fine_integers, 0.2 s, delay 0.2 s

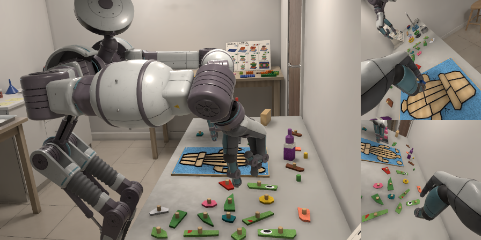R 743 -675 193, 0 0 -100, 62 78 1, 25, tips 21 26 154, 23 89 155, 9 54 93. L 617 -199 120, 1 0 -100, -6 100 0, 1, tips 21 -43 153, 24 -72 155, 9 -56 79. Base. Camera 766 -1417 557, -21 93 -29, 98 20 -8
74291,-67504,19341,10350,29650,85,2511,2120,2616,15351,2252,8936,15462,861,5398,9285,61679,-19918,11982,-956,31273,-44,86,2057,-4254,15295,2414,-7155,15494,895,-5606,7857,0,0,0

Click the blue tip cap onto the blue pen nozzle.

74276,-67498,19315,10351,29650,67,2508,2106,2570,15302,2308,8923,15460,859,5406,9304,63572,-8847,14649,-1945,31293,93,0,2328,-5554,14903,2615,-5849,15047,895,-5605,7842,-9,-1,-2
